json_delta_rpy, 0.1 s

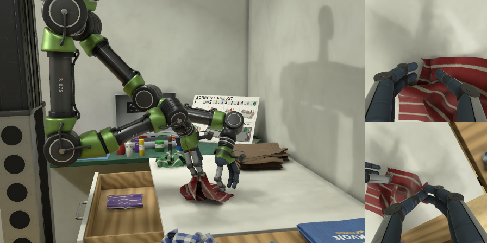R 469 -139 935, 26 -7 -96, -41 -91 -4, 0, tips 0 -8 145, 12 6 147, -12 5 146. L 594 -21 838, 7 -3 -100, -77 -63 -3, 35, tips 0 27 146, 12 -25 146, -12 -25 147. Base. Camera 246 -1391 1326, 13 98 -17, 99 -14 -2

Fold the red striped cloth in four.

{"left": {"grip": 0.29}}
